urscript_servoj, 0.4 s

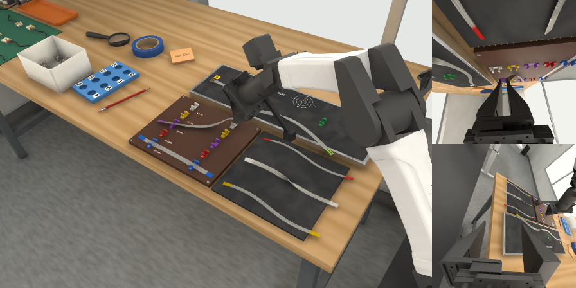R joints 12 -34 168 5 44 105, 231 -109 939, 30 80 -52, 87 0 50, 75. L joints 24 49 70 20 108 20, 614 98 860, 70 4 -71, -5 100 0, 10. Camera 165 659 1498, 49 -51 -71, -76 -64 -7
servoj([0.2092, -0.5880, 2.9237, 0.0862, 0.7708, 1.8323]) # right
rq_move(0) # right
servoj([0.4170, 0.8473, 1.2302, 0.3450, 1.8915, 0.3470]) # left
rq_move(221) # left

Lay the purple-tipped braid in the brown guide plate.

servoj([0.3956, 0.8470, 1.2101, 0.3836, 1.8737, 0.3424]) # left
rq_move(222) # left
